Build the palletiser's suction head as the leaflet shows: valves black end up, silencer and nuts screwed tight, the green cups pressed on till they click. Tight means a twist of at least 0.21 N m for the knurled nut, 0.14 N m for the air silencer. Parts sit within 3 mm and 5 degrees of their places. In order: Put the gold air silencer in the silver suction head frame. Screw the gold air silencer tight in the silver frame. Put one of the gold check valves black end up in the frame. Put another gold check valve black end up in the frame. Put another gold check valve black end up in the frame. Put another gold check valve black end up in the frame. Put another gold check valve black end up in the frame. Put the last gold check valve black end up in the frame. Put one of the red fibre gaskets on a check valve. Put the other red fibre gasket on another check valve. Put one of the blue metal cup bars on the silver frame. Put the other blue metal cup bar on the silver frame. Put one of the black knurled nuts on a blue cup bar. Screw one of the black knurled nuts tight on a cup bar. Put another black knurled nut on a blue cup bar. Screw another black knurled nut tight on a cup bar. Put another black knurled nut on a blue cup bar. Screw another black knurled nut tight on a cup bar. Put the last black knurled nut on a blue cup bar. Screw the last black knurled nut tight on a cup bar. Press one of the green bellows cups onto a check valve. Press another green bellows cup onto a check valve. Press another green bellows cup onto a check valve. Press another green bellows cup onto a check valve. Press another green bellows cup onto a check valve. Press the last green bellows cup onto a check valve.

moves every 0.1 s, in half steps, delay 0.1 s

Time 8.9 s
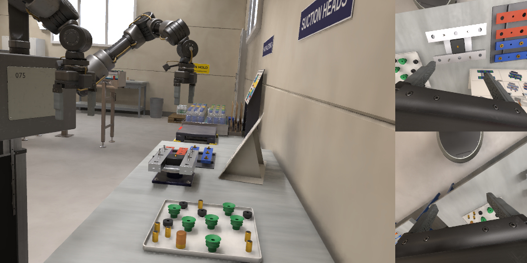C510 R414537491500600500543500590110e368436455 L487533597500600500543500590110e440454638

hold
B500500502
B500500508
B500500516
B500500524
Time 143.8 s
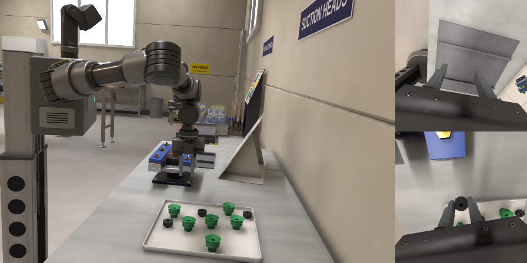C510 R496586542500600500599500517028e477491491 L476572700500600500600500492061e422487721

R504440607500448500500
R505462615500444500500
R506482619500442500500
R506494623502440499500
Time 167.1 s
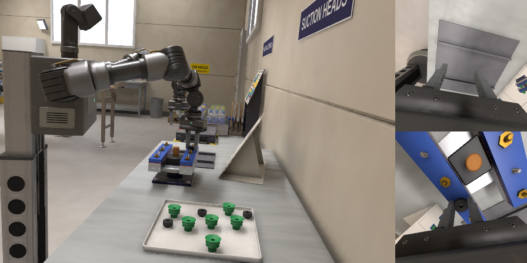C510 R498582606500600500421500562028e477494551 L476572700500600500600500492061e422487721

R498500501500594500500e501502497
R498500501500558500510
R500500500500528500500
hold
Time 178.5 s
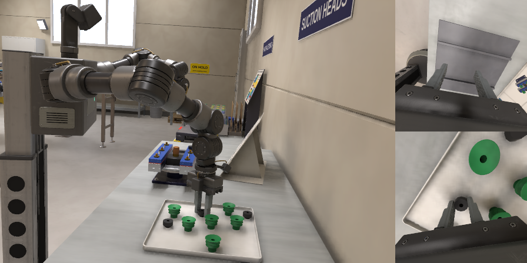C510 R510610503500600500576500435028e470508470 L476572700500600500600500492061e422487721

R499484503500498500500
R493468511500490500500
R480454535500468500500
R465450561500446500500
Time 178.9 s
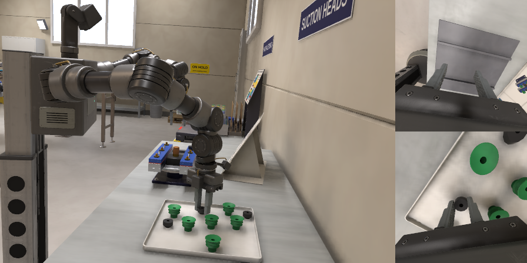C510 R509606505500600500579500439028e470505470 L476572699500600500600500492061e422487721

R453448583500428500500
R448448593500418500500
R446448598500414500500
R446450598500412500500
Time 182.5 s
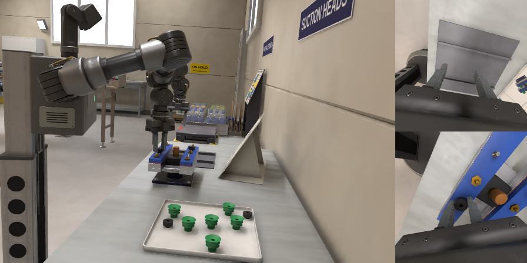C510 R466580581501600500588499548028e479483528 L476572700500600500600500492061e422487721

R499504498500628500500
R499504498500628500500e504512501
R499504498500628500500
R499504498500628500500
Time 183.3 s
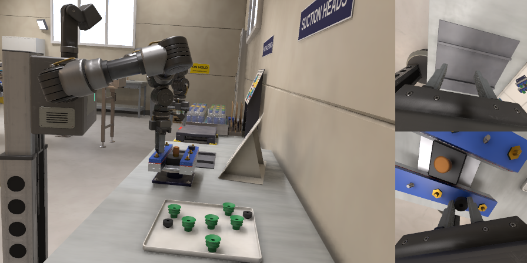C510 R466581581500600499527499404028e480488527 L476572700500600500600500492061e422487721

R499504498500628500500e496486501
R499504498500626500500
R497504499500628500500e503506497
R497504499500628500500
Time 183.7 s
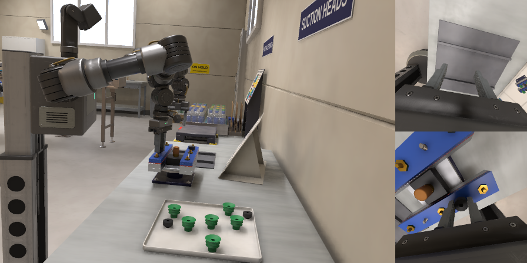C510 R466581581500600500442499419028e480487527 L476572700500600500600500492061e422487721

R497504499500628500500
R497504499500626500500e504512494
R497504499500626500500e496488501
R497504499500628500500e495484504
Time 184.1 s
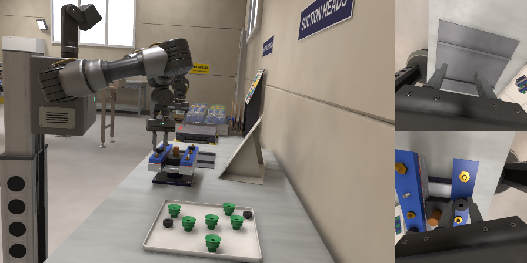C510 R466581581500600500400500495028e480488527 L476572700500600500600500492061e422487721

R497504499500622500500
R497504499500596500500
R497504499500564500510
R497504499500534500500
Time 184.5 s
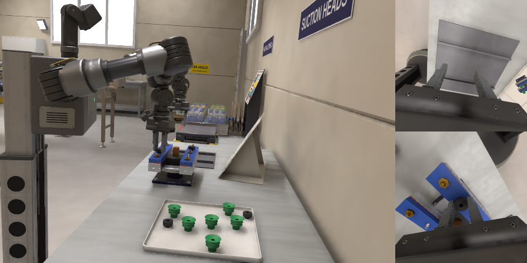C510 R466581581500600500419500559028e480488527 L476572699500600500600500492061e422487721

hold
hold
R500500500500492500500e498492501
R500500500500452500500e498492501
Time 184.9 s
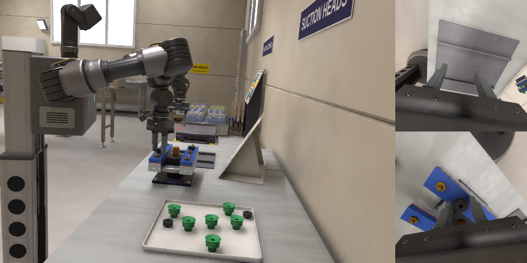C510 R465581581500600500422500562038e480488527 L476572700500600500600500492061e422487721

R500498500500406500500
R500498500500380500500e496488501
R500500500500374500500
R500500500500374500500
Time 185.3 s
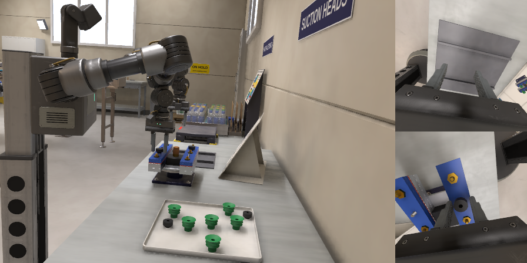C510 R465581581499600500400499491038e480486527 L476572700500600500600500492061e422487721

R500500500500374500500e495486504
R500500500500374500500
R500500500500374500500
R499500498500374500500e497490503
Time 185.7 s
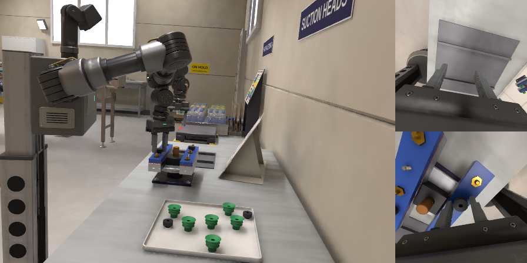C510 R465581581499600499445499417038e479484529 L476572700500600500600500492061e422487721

R499500498500374500500
R500500500500374500500e495484504
R500500500500376500500
R500498500500374500500
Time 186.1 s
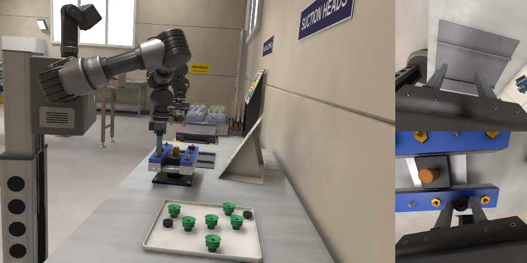C510 R466581581500600499531499405038e478481530 L476572700500600500600500492061e422487721

R500500500500374500500e496488501
R500500500500376500500
R500500500500374500500
R500498500500374500500e494486502
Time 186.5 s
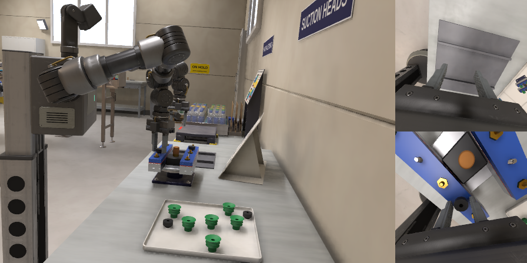C510 R466581581500600499594499465038e477479531 L476572700500600500600500492061e422487721

R500500500500374500500
R500500500500376500500e494486502
R500500500500374500500
R500498500500374500500
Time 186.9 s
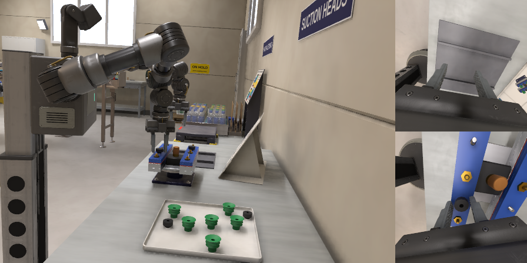C510 R466581581501600500585499552038e476477531 L476572700500600500600500492061e422487721

R499500498500380500500e494488502
R499500498501408502500
R500500500500442500462
R500500500500472500500
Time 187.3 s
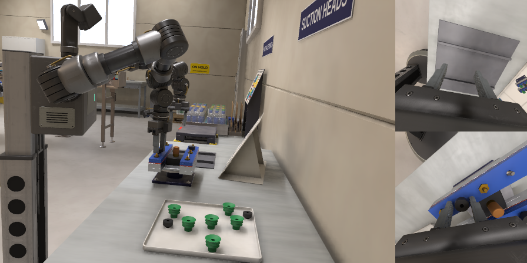C510 R465581581500600500535499594037e475475532 L476572700500600500600500492061e422487721

R500500500
hold
R499500498500508500500
R499500498500550500500
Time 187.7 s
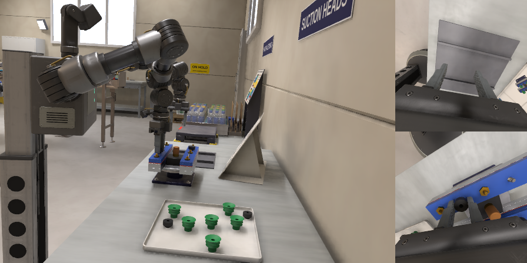C510 R466581581501600501532499595029e475475532 L476572700500600500600500492061e422487721

R499500498500596500500
R499500498500622500500e504508499
R499500498501624502500
R499500498501626502500
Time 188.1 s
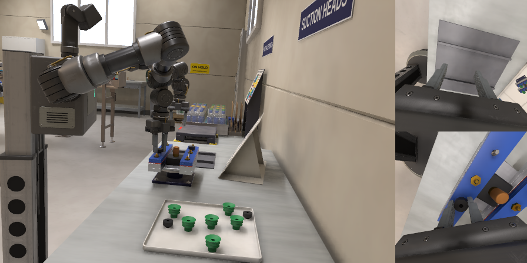C510 R466581581501600500589499546029e476477531 L476572700500600500600500492061e422487721

R499500498500626500500e505510496
R499500498500626500500
R499500498500626500500
R499500498500626500500e505508496
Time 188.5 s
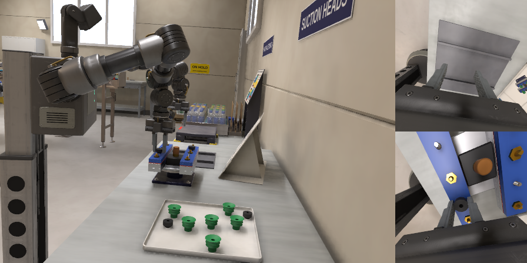C510 R466581581501600499591499459029e477480530 L476572700500600500600500492061e422487721

R499500498501626502500
R497500499500626500500
R497500499500624500500e504510494
R497500499500626500500
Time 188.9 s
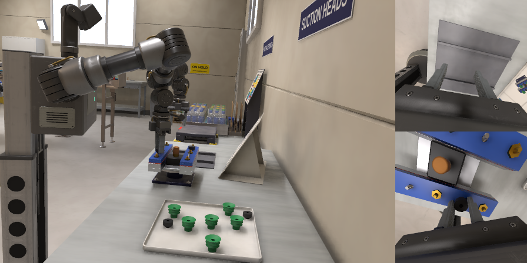C510 R466581581500600499525499403029e478482529 L476572700500600500600500492061e422487721

R497500499500626500500
R497500499502624499500e506510492
R497500499502624499500
R497500499500626500500
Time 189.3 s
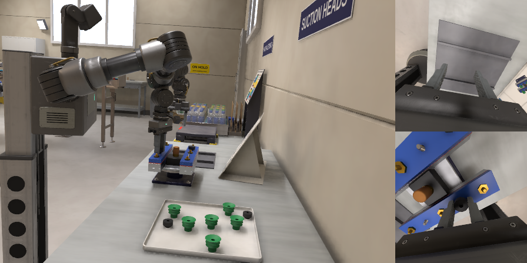C510 R466581581500600499440499420029e479484528 L476572700500600500600500492061e422487721

R497500499500626500500e504510494
R497500499502626499500
R497500499500626500500e503508497
R497500499500626500500
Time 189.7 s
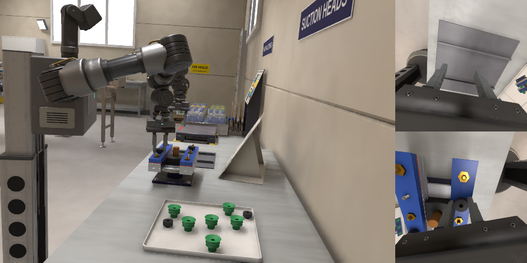C510 R466581581500600500400500497029e480486527 L476572700500600500600500492061e422487721

R497500499500622500500
R499500498500592500500e502504495
R499500498500558500510
R499500498500528500509
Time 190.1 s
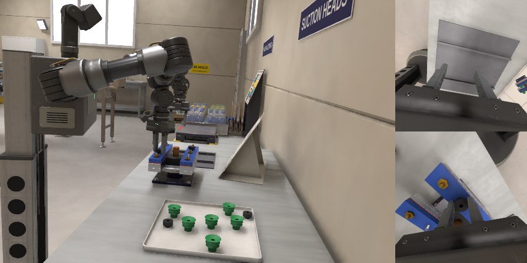C510 R466581581500600500420500560029e480488527 L476572700500600500600500492061e422487721

R499500498500510500500
hold
hold
hold
hold
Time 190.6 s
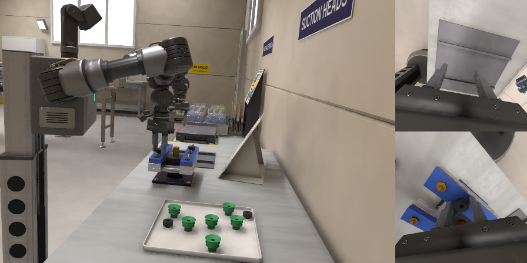C510 R466582581500600500423500564038e480488527 L476572699500600500600500492061e422487721

R500500500500450500500
R500500500500400500500
R500500500500376500500e497488503
R498500501500376500500
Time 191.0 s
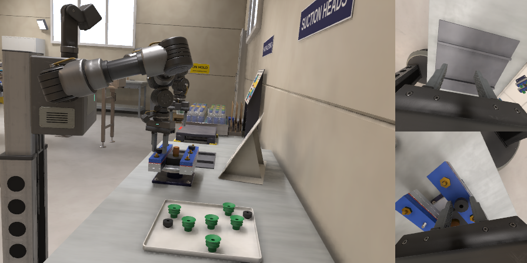C510 R466582581500600500403500524038e480487527 L476572699500600500600500492061e422487721

R498498501500374500500
R500500500500374500500e495488504
R500500500500374500500
R500500500500374500500
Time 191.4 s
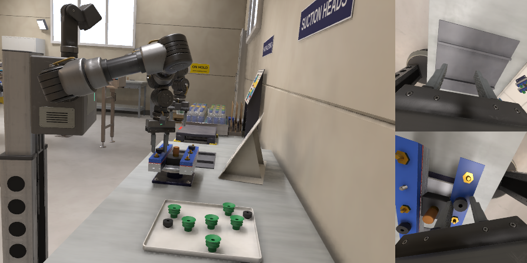C510 R466582581499600500421499439038e479485528 L476572700500600500600500492061e422487721

R499498498500374500500e495486504
R499500498500376500500
R500500500500376500500
R500500500500376500500e495488504
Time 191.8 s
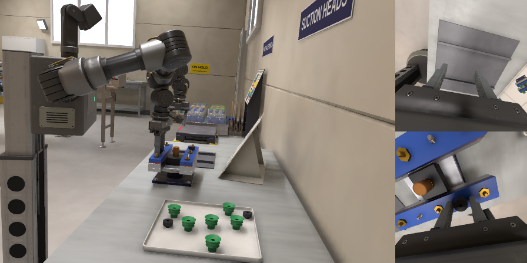C510 R465582581500600499498499400038e478483529 L476572700500600500600500492061e422487721

R500498500500374500500
R500498500500374500500
R500500500500372500500e495488504
R500500500500374500500
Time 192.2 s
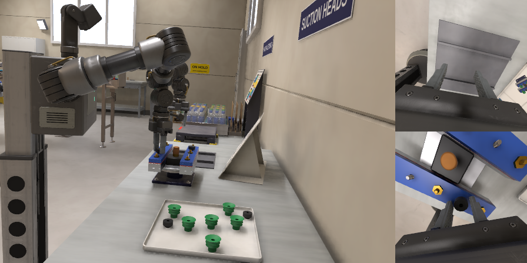C510 R465581581500600499577499436038e477480530 L476572700500600500600500492061e422487721

R499500498500374500500
R500500500500376500500e494488502
R500500500500376500500
R500500500500374500500e494486502
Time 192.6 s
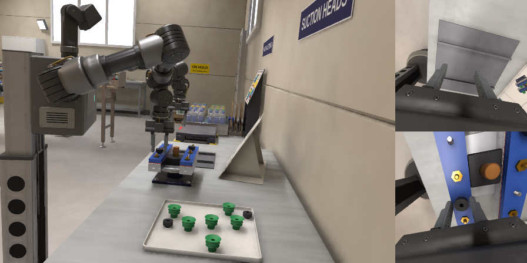C510 R466582581501600499598499520038e476478531 L476572700500600500600500492061e422487721

R500500500501374502500
R502500499500380500500
R500500500500408500500
R500498500500440500462e495490504
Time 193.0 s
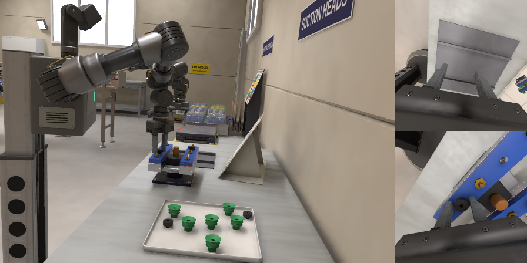C510 R466582581501600500548499587038e475476531 L476572700500600500600500492061e422487721

R500500500500470500500
R500500500
hold
R497500499500510500500
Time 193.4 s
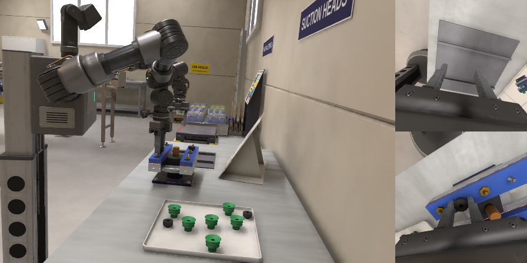C510 R466581581500600500531500595029e475475532 L476572700500600500600500492061e422487721

R497500499500550500500
R497500499500596500500
R497500499500622500500e505510496
R499500498500626500500
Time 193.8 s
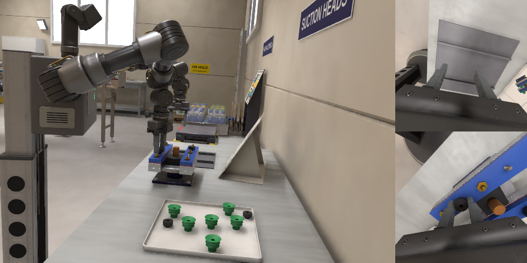C510 R466581581501600500569499573029e476477531 L476572700500600500600500492061e422487721

R499500498500626500500
R499500498500626500500e505510496
R499500498500626500500
R499500498500626500500
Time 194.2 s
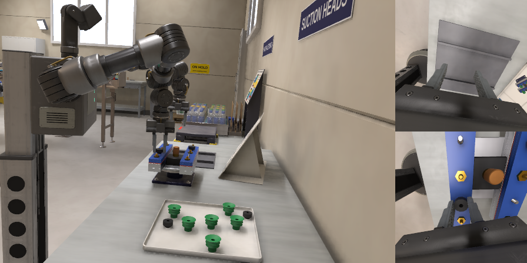C510 R466582581501600499600499491029e477479531 L476572700500600500600500492061e422487721

R499500498500626500500e505510496
R499500498500626500500
R499500498500626500500
R499500498500626500500e504510494
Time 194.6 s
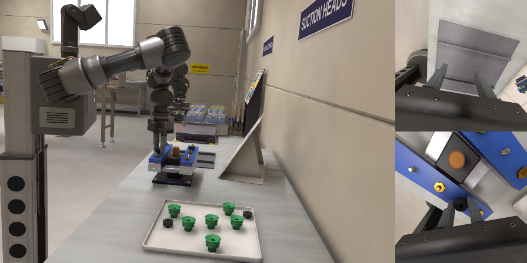C510 R466582581500600499555499417029e478482530 L476572700500600500600500492061e422487721

R499500498500624500500
R499500498500624500500
R499500498500626500500e504508494
R499500498500626500500
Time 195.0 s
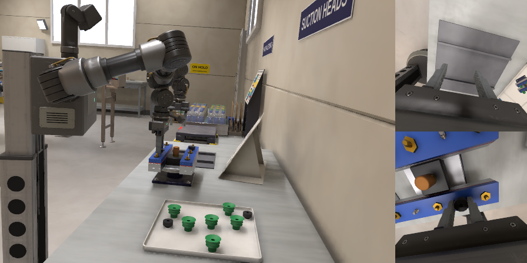C510 R466582581499600499470499405029e479484529 L476572700500600500600500492061e422487721

R499500498500628500500
R499500498500626500500e504510494
R499500498500624500500
R499500498500626500500
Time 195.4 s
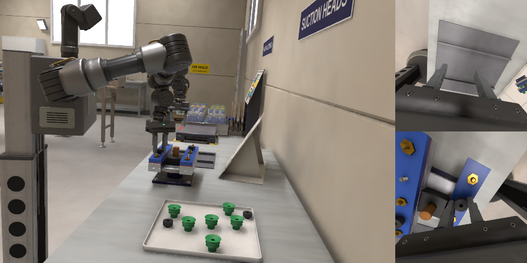C510 R466582581499600500406499465029e480486528 L476572700500600500600500492061e422487721

R499500498500626500500e503510497
R499500498500620500500
R499500498500592500500
R499500498500560500510
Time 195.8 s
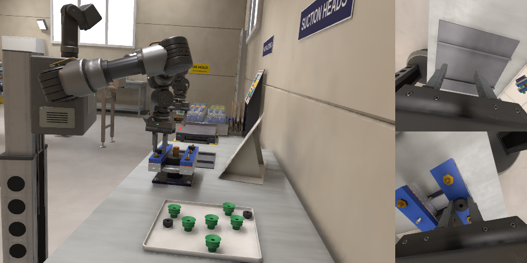C510 R466582581499600501412499548029e481488527 L476572700500600500600500492061e422487721

R499500498500528500500
R499500498500510500500
hold
R498500501500492500500
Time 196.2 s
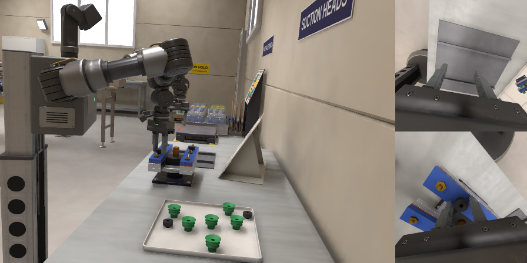C510 R466582581500600501423499564039e481489526 L476572700500600500600500492061e422487721

R498500501500450500500e497490503
R500500500500404500500
R500500500500378500500
R500500500500376500500
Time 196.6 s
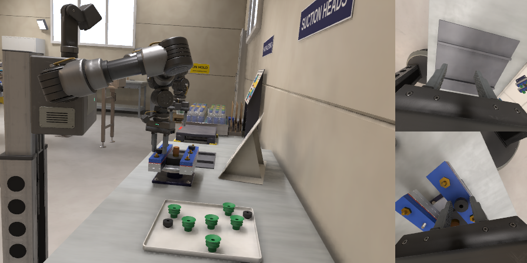C510 R466582581499600500403499524039e480487527 L476572700500600500600500492061e422487721

R500500500499374498500e494484508
R500498500499374498500
R498498501500374500500
R499500498500374500500e496488501
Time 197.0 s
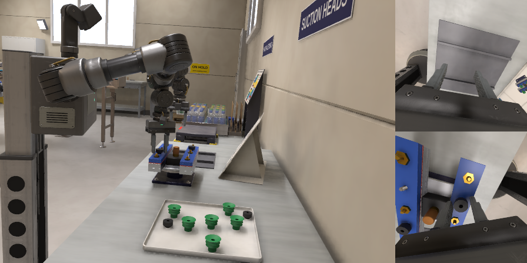C510 R465582581500600500420499440039e479485528 L476572700500600500600500492061e422487721

R501500497500374500500
R500500500500374500500
R500500500500374500500e495488504
R500500500500374500500
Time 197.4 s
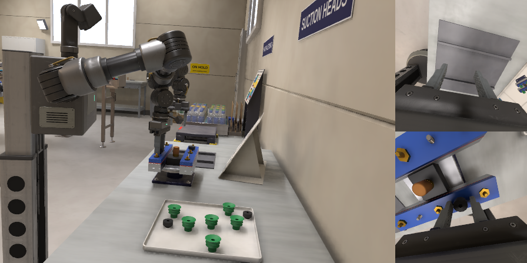C510 R465582581500600499498499400039e478483529 L476572699500600500600500492061e422487721

R500498500500374500500
R500498500500374500500e495486504
R500500500500374500500
R500500500500374500500
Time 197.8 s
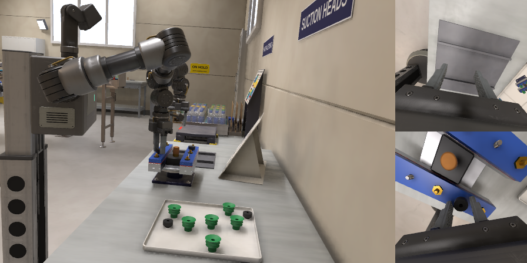C510 R466582581500600499577499436039e477480530 L476572700500600500600500492061e422486721

R500500500500374500500e494488502
R500500500500374500500
R499500498500374500500
R500500500500376500500e494486502
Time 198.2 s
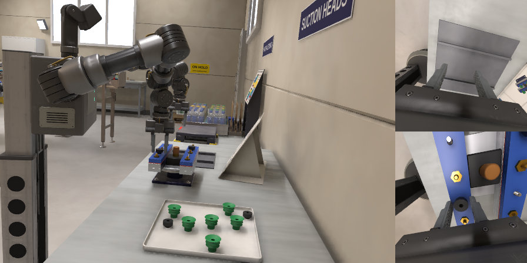C510 R466582581501600500598499521039e476478531 L476572700500600500600500492061e422487721

R500500500500374500500
R500498500500378500500
R498498501500406500500
R500500500500442500461
